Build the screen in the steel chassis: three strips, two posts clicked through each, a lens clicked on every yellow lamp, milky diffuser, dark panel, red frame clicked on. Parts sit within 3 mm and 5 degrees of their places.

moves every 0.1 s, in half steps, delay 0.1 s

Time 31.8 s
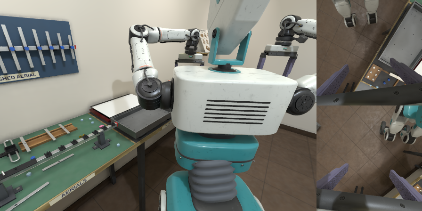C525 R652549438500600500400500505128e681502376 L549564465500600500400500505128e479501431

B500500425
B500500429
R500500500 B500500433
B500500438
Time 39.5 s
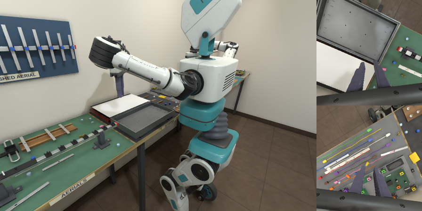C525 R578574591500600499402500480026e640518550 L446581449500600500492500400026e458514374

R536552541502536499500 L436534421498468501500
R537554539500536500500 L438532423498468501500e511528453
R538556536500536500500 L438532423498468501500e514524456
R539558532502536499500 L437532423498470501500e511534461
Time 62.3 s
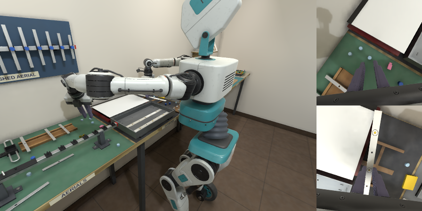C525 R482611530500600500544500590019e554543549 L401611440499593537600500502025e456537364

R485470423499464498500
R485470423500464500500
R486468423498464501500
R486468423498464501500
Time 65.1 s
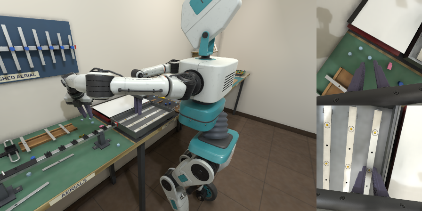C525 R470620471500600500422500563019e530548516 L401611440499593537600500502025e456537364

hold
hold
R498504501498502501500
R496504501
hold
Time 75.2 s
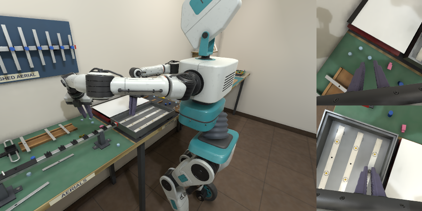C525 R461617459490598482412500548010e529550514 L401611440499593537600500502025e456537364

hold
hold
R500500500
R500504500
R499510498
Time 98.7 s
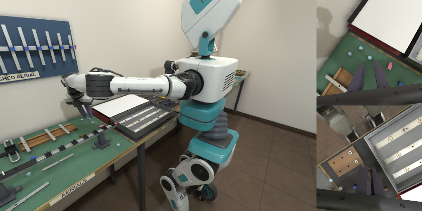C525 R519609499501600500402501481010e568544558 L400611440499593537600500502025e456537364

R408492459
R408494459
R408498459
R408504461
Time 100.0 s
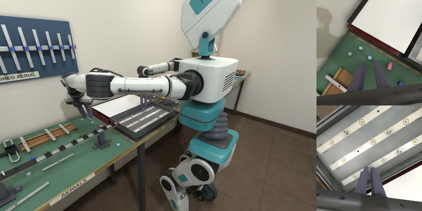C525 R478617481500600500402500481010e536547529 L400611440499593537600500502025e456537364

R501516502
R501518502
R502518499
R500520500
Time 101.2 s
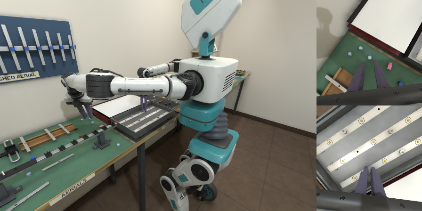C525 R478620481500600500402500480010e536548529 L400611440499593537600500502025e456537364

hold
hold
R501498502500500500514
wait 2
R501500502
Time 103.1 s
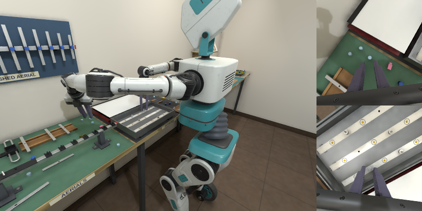C525 R480616481500600500402500481024e537547530 L400611440499593537600500502025e456537364

R572460515493500498500
R594474521491500497500
R603484522489500497500
R605494522491500497500
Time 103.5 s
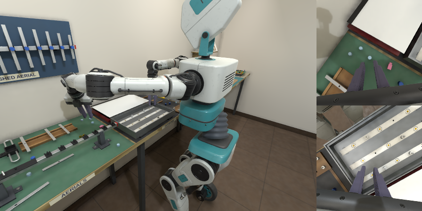C525 R496608485500600494402499481024e545544541 L400611440499593538600500502025e456537364

R605500522491500497500
R605504522490500495500
R605506522490500495500
R605510522490500495500
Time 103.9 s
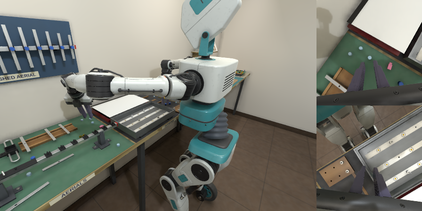C525 R521608490502599486402499481024e568547558 L400611440499593538600500502025e456537364

R605514522491500497500
R589520518492500496500
R562528510494500495500
R533526506497500497500
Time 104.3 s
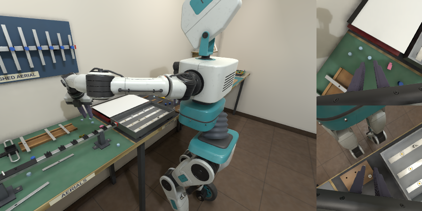C525 R539611494503598481402499481024e584550563 L401611440499593538600500502025e456537364

R513514502
hold
hold
hold
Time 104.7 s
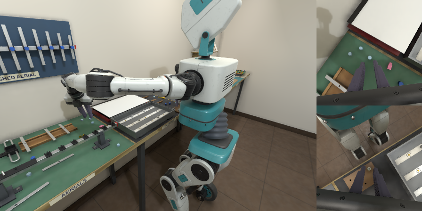C525 R542614494504598480402500481024e589552564 L400611440499593537600500502025e456537364

hold
R499518498
R500536494
R501538496
R500530500
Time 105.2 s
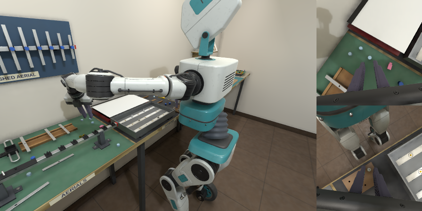C525 R542619493504598480402500481024e589555564 L400611440499593537600500502025e456537364

R498518501
R500506500
hold
R500500500500500500476
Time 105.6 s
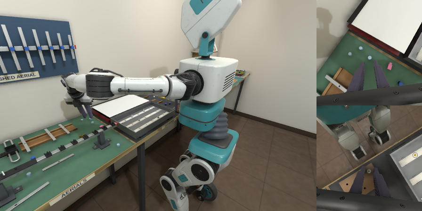C525 R542622493504598480402500481024e589556564 L400611440499593537600500502025e456537364

R500500500e498490501
Re498490501
hold
hold
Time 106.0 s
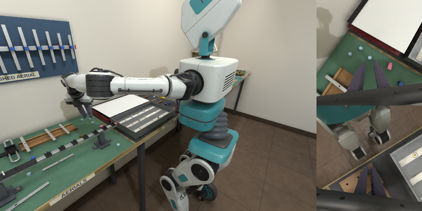C525 R542622493504598480402500481010e589555564 L400611440499593537600500502025e456537364

hold
R500496500
R497476499
R491452492500502500500
R475440474500504500500
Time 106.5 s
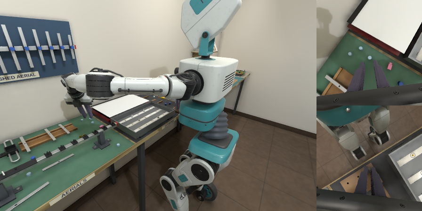C525 R541619493504598480402500481010e588554564 L400611440499593537600500502025e456537364

R457442455500506500500
R442458441499506498500
R433476433498506501500
R430490430499506503500
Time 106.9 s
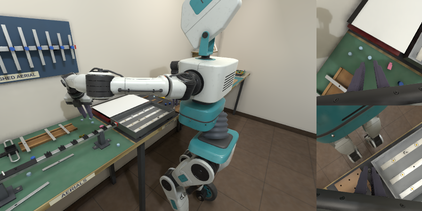C525 R529607481504598480401501486010e567548557 L400611440499593537600500502025e456537364

R429500428499506503500
R429504428500506500500
R430506430500506500500
R428508430499506503500
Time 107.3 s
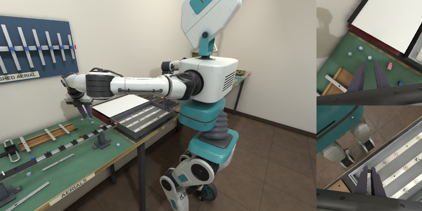C525 R516608467504598480401501490010e553548548 L400611440499593537600500502025e456537364

R428510430499506503500
R430512430499506503500
R430514430499506503500
R431516431499506503500
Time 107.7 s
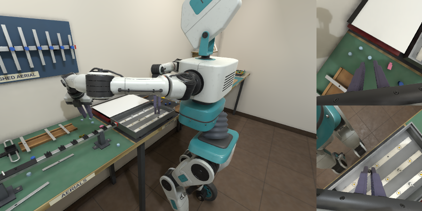C525 R498610449502598479400501495010e536549528 L400611440499593537600500502025e456537364

R434520437501506502500
R450528453
R468532472499504503500
R484522490
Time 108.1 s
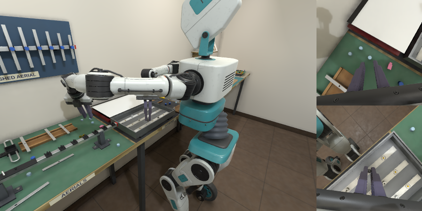C525 R488615439502598480400501497010e530550516 L400611440499593537600500502025e456537364

hold
R500500500
hold
R500502500
R500506500
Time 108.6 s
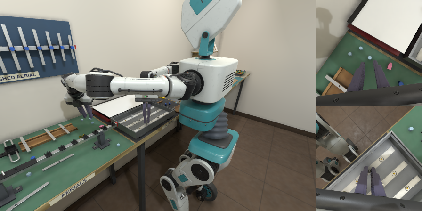C525 R487617438501598479400500499010e529552514 L400611440499593537600500502025e456537364

R499512498
R498516501
R498518501
R500520500
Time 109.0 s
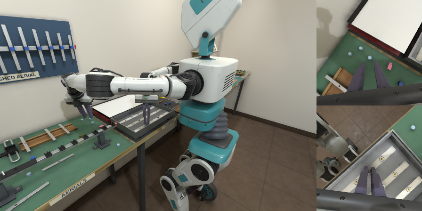C525 R487619438501598479400500498010e529553514 L400611440499593537600500502025e456537364

R500526500
R500528500
R499524498
R499516498
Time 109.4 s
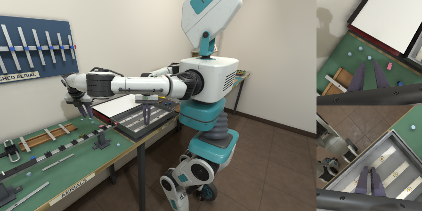C525 R487619438500598479400500498010e530553514 L401611440499593537600501502025e456537364

R499508498
R499502498
R499496498
hold
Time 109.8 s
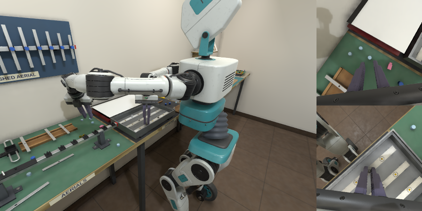C525 R487619438501598479400501498010e529553514 L400611440499593537600500502025e456537364

hold
R499496498501500502514
R499498498
hold
hold
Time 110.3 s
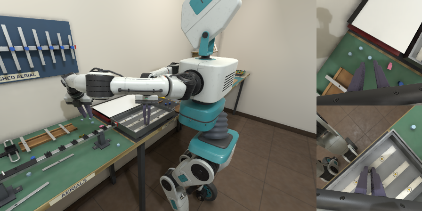C525 R487619438500598480400500498021e529553514 L400611440499593537600500502025e456537364

hold
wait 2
R501500502
R501496502
R501488502
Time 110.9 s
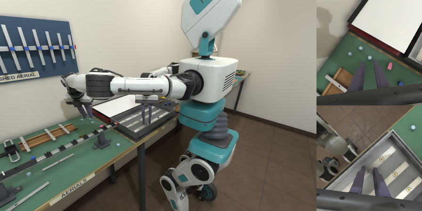C525 R487619438500598480400500498024e529552514 L400611440499593537600500502025e456537364

R505470511
R515456527502502499500
R532456551506504498500
R552466572508506500500
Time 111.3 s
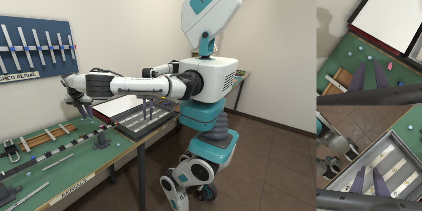C525 R489612442500598481400500500024e530549517 L400611440499593538600500502025e456537364

R561480584508506500500
R565490587508506498500
R565498587508508498500
R566502586508508498500
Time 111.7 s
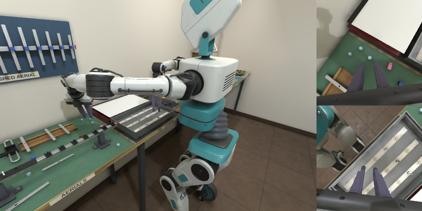C525 R502607460499599486400499504024e539545533 L400611440499593538600500502025e456537364

R569504588510506497500
R569504588510506497500
R566506586510506497500
R566508586510506497500e578492555
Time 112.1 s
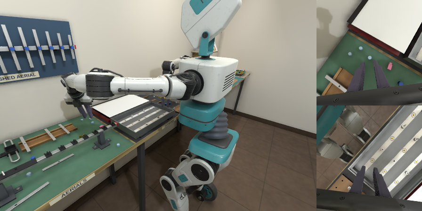C525 R517608479498600492400499510024e553544548 L400611440499593538600500502025e456537364

R566512586510508497500e586494553
R563516581508508498500e587498544
R548524561506504498500
R530528537506502498500
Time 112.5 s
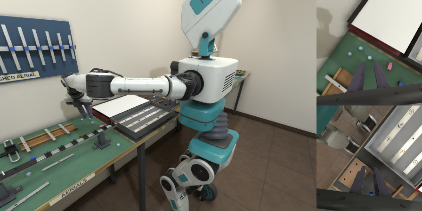C525 R532612498499600498401499515024e576543561 L401611440499593538600500502025e456537364

R514522517503502497500
R504508505
hold
hold
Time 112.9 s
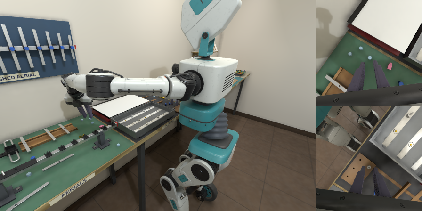C525 R534614500500600500401500516024e578545562 L400611440499593537600500502025e456537364

R500518500
R501536502
R501538502
R500530500
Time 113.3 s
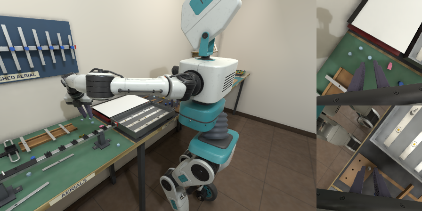C525 R534620501500600500401500516024e578548562 L400611440499593537600500502025e456537364

R499516498
hold
R500500500
R500500500500500500476
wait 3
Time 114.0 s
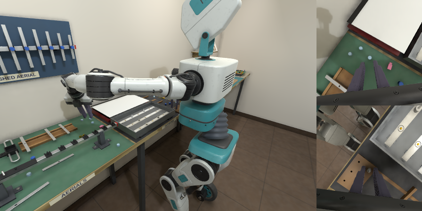C525 R534622501500600500401500516024e578549562 L400611440499593537600500502025e456537364

hold
hold
R500496500
R499476498
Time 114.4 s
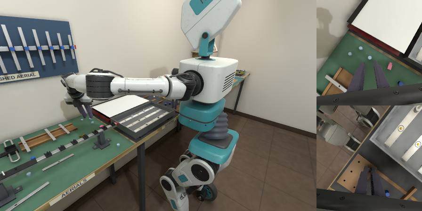C525 R534622500500600500401500516010e578549562 L400611440499593537600500502025e456537364

R494454495
R474442483
R455440468
R436456455
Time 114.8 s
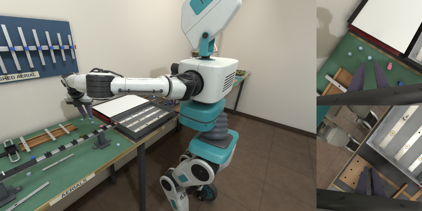C525 R530612498500600500401500516010e575545561 L401611440499593537600500502025e456537364

R428478449
R423496446
R420506445
R422512445
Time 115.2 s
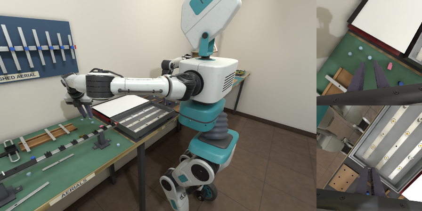C525 R514608487501600500401501516010e557542551 L400611440499593537600500502025e456537364

R422516445
R423520446
R428524451
R447532464
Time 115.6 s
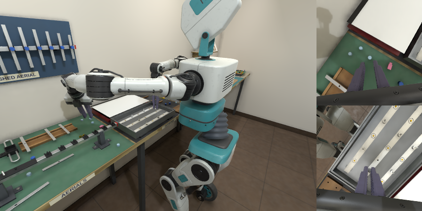C525 R497611475501600500401501516010e542543537 L400611440499593537600500502025e456537364

R469534480
R485522492
hold
hold
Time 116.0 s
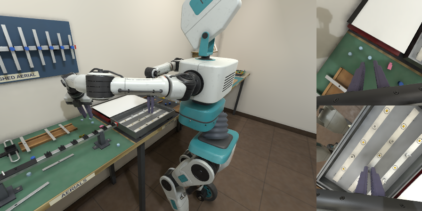C525 R491617471500600500401500516010e537547530 L400611440499593537600500502025e456537364

hold
R501510502
R503518501
R503518501
R500516500
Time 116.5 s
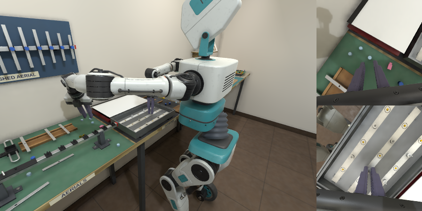C525 R491619471500600500401500516010e537548530 L400611440499593537600500502025e456537364

R500522500
R500530500
R500532500
R501528502
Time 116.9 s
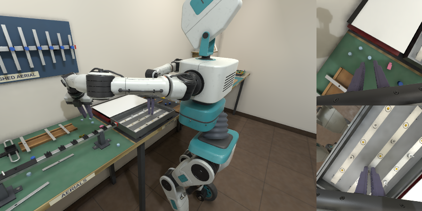C525 R491620471500600500401500516010e537548530 L401611440499593538600501502025e456537364

R501520502
R501510502
R501502502
R500496500
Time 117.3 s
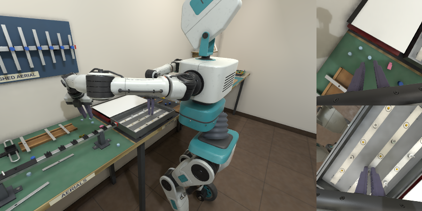C525 R491620471500600500401500516010e537548530 L401611440499593537600500502025e456537364

hold
hold
R500496500500500500516
R500498500
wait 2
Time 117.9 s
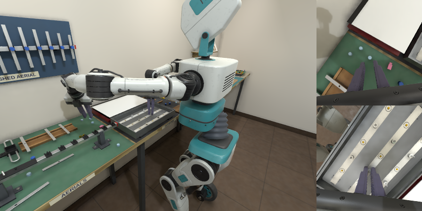C525 R491620471500600500401500516019e537548530 L400611440499593537600500502025e456537364

hold
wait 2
R500500500
R500496500
R501488502
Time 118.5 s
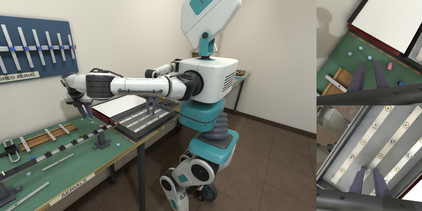C525 R491619471500600500401500516026e537548530 L400611440499593537600500502025e456537364

R500470508
R501456523
R500456554
R500462582
